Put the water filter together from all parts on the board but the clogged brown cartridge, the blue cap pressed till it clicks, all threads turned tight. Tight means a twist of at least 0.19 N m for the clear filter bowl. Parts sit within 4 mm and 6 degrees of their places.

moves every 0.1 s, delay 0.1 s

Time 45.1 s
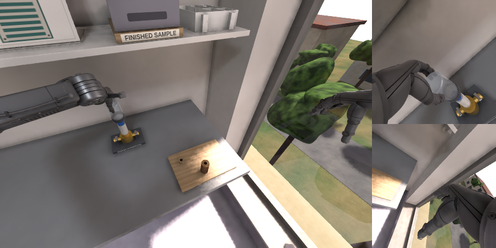C543 R592561317500600500492500600081t513490603i518589604m503590605r489590602l476588586e619512223 L426585367491597522536524410045t513488604i520431605m505431605r491465547l482465543e390545278

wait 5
L501499499
hold
hold
hold
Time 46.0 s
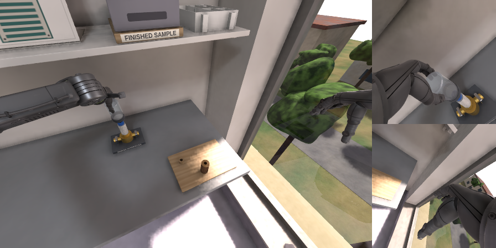C543 R592561317500600500492500600081t513490603i518589604m503590605r489590602l476588586e619512223 L426585367491597522536524410045t513488604i520431605m505431605r491465547l482465543e389545278

L498506502496500498500
L496513506491500496500
L494519510486500494500
L494521513483500493500
L495525511486500493500
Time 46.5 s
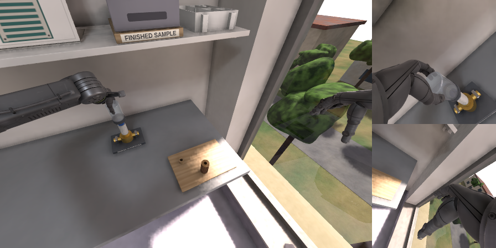C543 R592561317500600500492500600081t513490603i518589604m503590605r489590602l476588586e619512223 L425589369494599514536515408045t513488604i520431605m505431605r491465547l482465543e391546280

L497528507490500495500
L498530503
L498527500e504507505
L499523499e502505502
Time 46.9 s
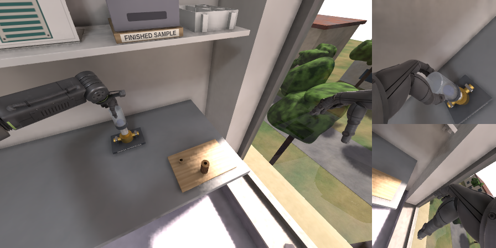C543 R592561317500600500492500600081t513490603i518589604m503590605r489590602l476588586e619512223 L424598372501600500537500407045t513488604i520431605m505431605r491465547l482465543e394548283

L499517499e501505501
L500512499
L500508499
L500506499
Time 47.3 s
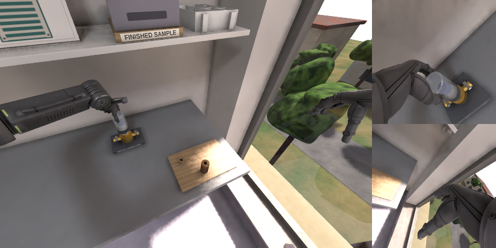C543 R592561317500600500492500600081t513490603i518589604m503590605r489590602l476588586e619512223 L424605372501600500537500407045t513488604i520431605m505431605r491465547l482465543e395550284

L500504499
L500502499
L500501499
hold
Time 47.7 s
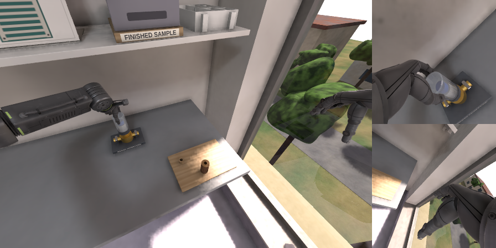C543 R592561317500600500492500600081t513490603i518589604m503590605r489590602l476588586e619512223 L424607372501600500537500407045t513488604i520431605m505431605r491465547l482465543e395551284

hold
hold
L499501498t502479496m500510499r500499500
L499502498t502480497i499511499m500509499
L499505499t502482497
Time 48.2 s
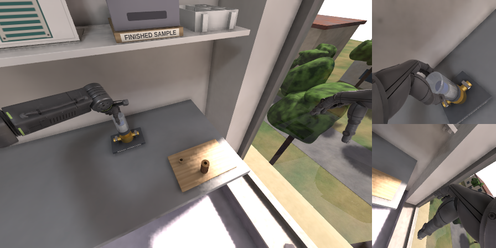C543 R592561317500600500492500600081t513490603i518589604m503590605r489590602l476588586e619512223 L424607372501600500537500407045t513488604i520431605m505431605r491465547l482465543e395551284

L499506499i499510499
L500506499t501483497m500508498
L500506499500502500500
L500504499500513500500i499509499
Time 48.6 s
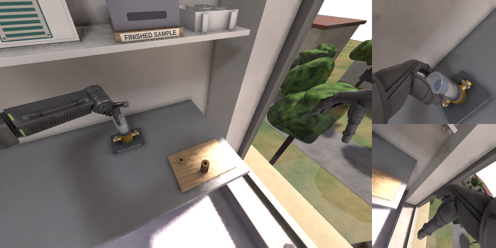C543 R592561317500600500492500600081t513490603i518589604m503590605r489590602l476588586e619512223 L424609372501600500537500407045t513489604i520431605m505431606r491464547l482465543e395552284

L500502499500526500500m500507499
L500501499500542500500t500484497
L500501499500555500500
L500501499500563500500
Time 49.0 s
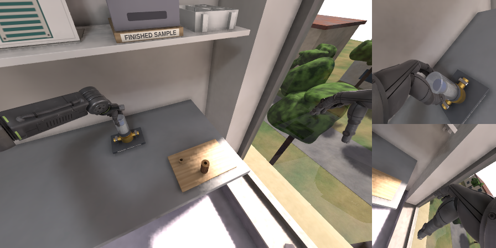C543 R592561317500600500492500600081t513490603i518589604m503590605r489590602l476588586e619512223 L424610372501600499513499401045t513488604i520430605m505431605r491464547l482465543e393553282

L499501500501566500500
L500500500501566499500
L500500500501565498500t501489499i499508500m500507499
L501500499501556498500t500496500i500503500m500502500
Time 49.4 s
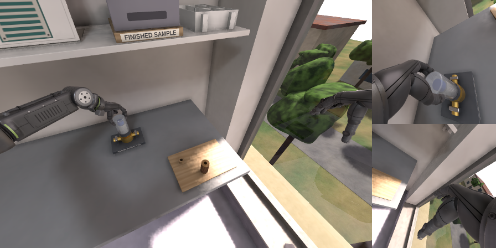C543 R592561317500600500492500600081t513490603i518589604m503590605r489590602l476588586e619512223 L423610372499600498445498417045t513488604i520430605m505430605r491464547l482465543e394558283

L502501498501543498500t499500500i500499500m500499500
L502500497501526499500t499501500i500498500m500498500
L501500497500511499500t499501500i500498500m500497500e512498510
L500499498500493500500t499502500i500497500m500497500
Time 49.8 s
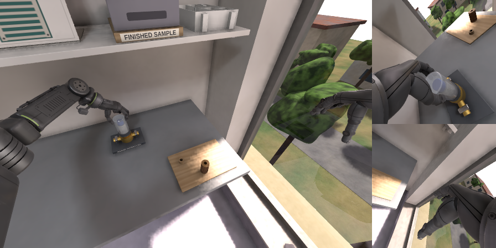C543 R592561317500600500492500600081t513490603i518589604m503590605r489590602l476588586e619512223 L424610372500600500410500457049t513490604i520428605m505429605r491464547l482465543e403562291

L500499499500477500500t499507500i500495500m500495500r500501501l500501501
L499499499500460501500t500508500r500501504
L500498498500449500500t500505500i500498500r500501503l500502504
L500498498501442500500r500501506e475479478
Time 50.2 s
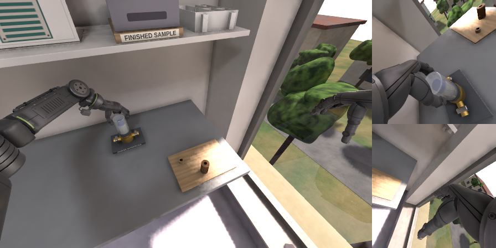C543 R592561317500600500492500600081t513490603i518589604m503590605r489590602l476588586e619513223 L424611372499600499420499440059t512496604i520424605m505425605r492465548l482466543e399560287

L502498498502440499500
L502498498502439499500r500501504
L502497499502439498500r500500502l501500501
L501497500502438499500l501500501
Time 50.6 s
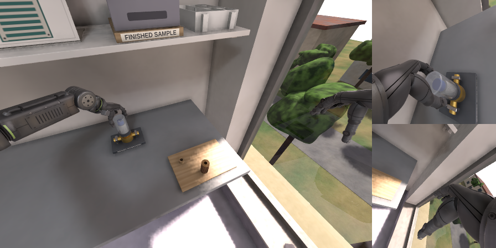C543 R592561317500600500492500600081t513490603i518589604m503590605r489590602l476588586e619512223 L424610372499600498474498403061t512497604i520424605m505424605r492466554l482467547e392553281

L500497500502437500500l501500501
L499497501502437501500l500500501e528495527
L500497500501437501500t500497500i500503500m500503500l500500502e536489531
L500498500501437501500t500495500m500502500e547477535
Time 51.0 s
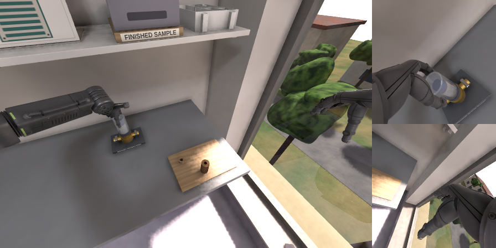C543 R592561317500600500492500600081t513490603i518589604m503590605r489590602l476588586e619512223 L424610372501600499543499410061t512498604i520424605m505424605r492466555l482467548e397551286

L500498499500439501500t500497500l500500502e555471535
L499496499500448501500t500495500i500505500m500505500e553474530
L498495499500460501500t500495500i500505500e546480523
L499496499500475501500t500495500i500505500m500505500e531488513
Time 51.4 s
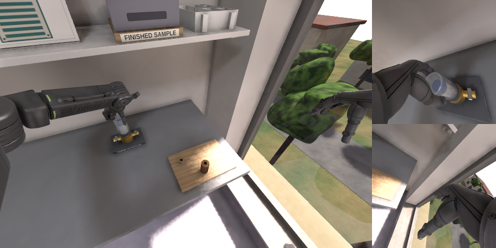C543 R592561317500600500492500600081t513490603i518589604m503590605r489590602l476588586e619512223 L424610372501600500590499456054t512494604i520427605m505427605r492466555l482467550e411543297

L499497499t501500500i500505500m501505500e519492507
Lt501500500i500505500m501505500e508498503
L499499499500501500500t501497500i500501500m500501500
L500499499500512500500t502490500i499502500m500502499r500500499l500500499
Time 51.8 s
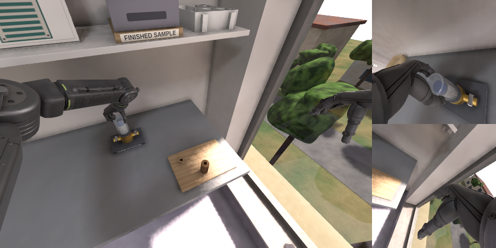C543 R592561317500600500492500600081t513490603i518589604m503590605r489590602l476588586e619512223 L424610372500600500597500477048t511493604i520432605m506432606r492466555l482467550e419540300

L500499498500524500500t502484499i499505500m499505499r500500497l501500498
L499499499500539500500t502483498i499507499m500507498
L499499499500551500500t501483498i500508499m500508498l501500498
L499500499500558499500t500484498i500509499r500500498l501500498e454506471
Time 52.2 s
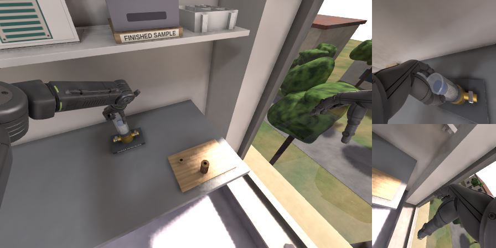C543 R592561317500600500492500600081t513490603i518589604m503590605r489590602l476588586e619513223 L424610372500600500590500456046t513490605i520431606m505432605r492466553l482467549e413539297

L500499499500561499500i500508499r500500498
L500499498500562499500m500507499r500500498l500500498
L500499498501562500500
L500499498501561500500r500500498l500500498
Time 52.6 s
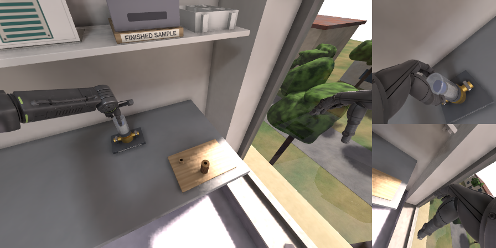C543 R592561317500600500492500600081t513490603i518589604m503590605r489590602l476588586e619513223 L424610372500600498542498409045t512490605i520432605m505432605r492466551l483467546e400540288

L500499498501560499500
L499499499501560499500
L499499499501560499500i499510499m500509498r500499498l500499499
L499499499501560498500
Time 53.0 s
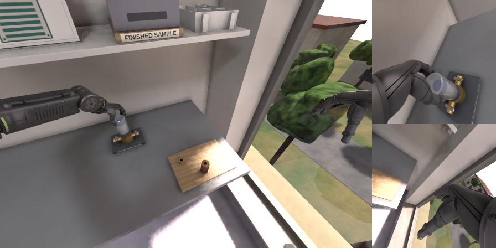C543 R592561317500600500492500600081t513490603i518589604m503590605r489590602l476588586e619512223 L424610372499600498474498403045t512489605i520431605m505431605r492466549l482467545e394546282

L500499499501560498500t500488498i499508499m500508498
L500499498501553497500t499495500i500503500m500503500r500500501
L501499498501542497500t499500500i500499500m500499500l500501501
L501499497500527498500t499501500i500499500m500498500r500501501
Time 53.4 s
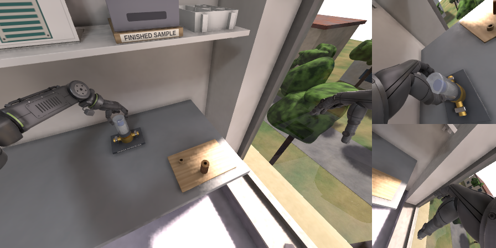C543 R592561317500600500492500600081t513490603i518589604m503590605r489590602l476588586e619512223 L424610372498600500420498440046t513489605i520431605m505431605r492465548l482466544e398556287

L501499497500513499500t499502500i500498500m500498500
L500499498500496500500t499502500i500498500m500498500
L500500498500480500500t499505500i500496500m500496500e483491487
L499500499500464500500t500506500i500496500m500495500r500500502l500500501
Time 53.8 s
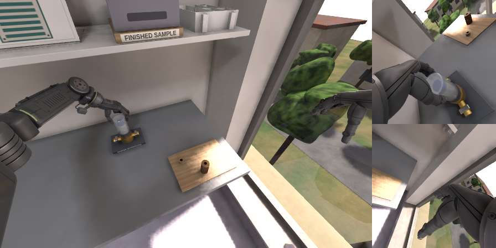C543 R592561317500600500492500600081t513490603i518589604m503590605r489590602l476588586e619512223 L424610372500600500409500458050t513492605i520428605m505429605r492466549l482467545e403558291

L500499498500451500500r500499504
L500499498500444500500m501498500l500499503
L501499498501442499500r500500503l500500503
L502499498502441498500r500501502
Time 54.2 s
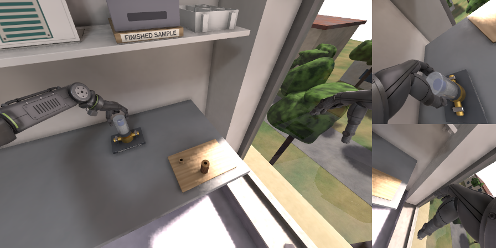C543 R592561317500600500492500600081t513490603i518589604m503590605r489590602l476588586e619512223 L423610372498600499440498420060t512497605i520424605m505424605r492466552l482467546e395552284

L502498499502441498500r500500502l501500503e508469504
L501498500502440499500r500500502l501500501
L500498500502439500500l500500501
L499498501502438501500e528491523
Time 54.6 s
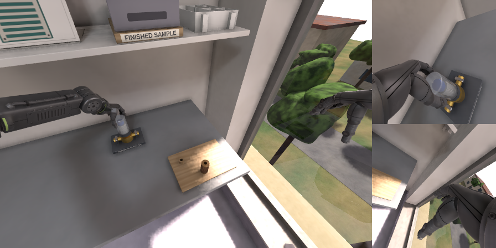C543 R592561317500600500492500600081t513490603i518589604m503590605r489590602l476588586e619512223 L424610372500600498503498400061t512498605i520424605m506424605r492466555l482467550e395542284

L499497501501437501500t500501500i500501500
L499497500501437501500t500499500m500501500
L500498499500437501500t500495500i500504500m500503499r500500499e545502530
L501499498500444501500t500499500m500503500r499500500e547500528
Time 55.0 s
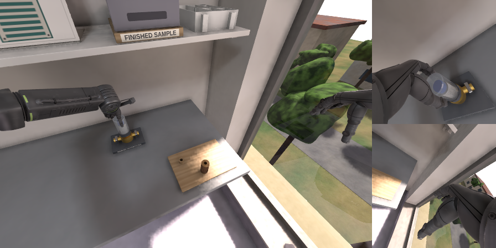C543 R592561317500600500492500600081t513490603i518589604m503590605r489590602l476588586e619512223 L424610372501600500567499426061t512498605i520425605m506424605r492466556l482467550e405540292

L501499498500455501500t500496500i500506500m500505500e544497523
L501499498500470501500t500497499i500506500m500505500
Lt500497500i500505500m500505500
Lt500496500i500505500m500505500
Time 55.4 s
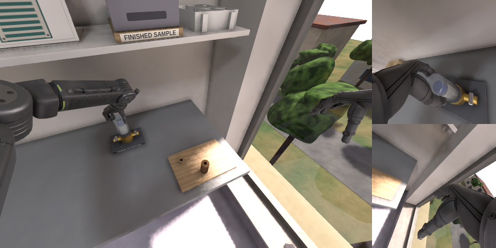C543 R592561317500600500492500600081t513490603i518589604m503590605r489590602l476588586e619512223 L424610372500600500596500471051t513494605i520431605m506429605r491466555l482467550e417539299

Lt500501500i499500500m500505500
Lt500496500i499501500m500501500
Lt501490500i499504500m500503500r500500499l501500499
L500499499500502500500t501484499i500507500m500505499r501500497l501500498
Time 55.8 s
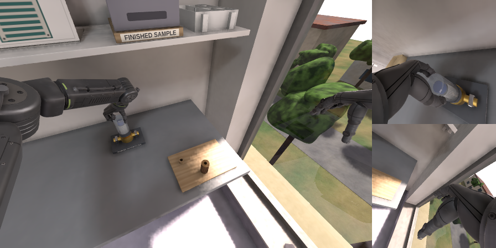C543 R592561317500600500492500600081t513490603i518589604m503590605r489590602l476588586e619512223 L424610372500600500597500477049t512493604i520432605m506432605r491466555l482467550e419539300

L500499499500513500500t501484498i500508499m499507498
L499500499500526500500t501484498i499509499m499508498l501500498
L499500499500541499500i499510499r500500498l501500498
L500500499500552499500r500500498e458501476
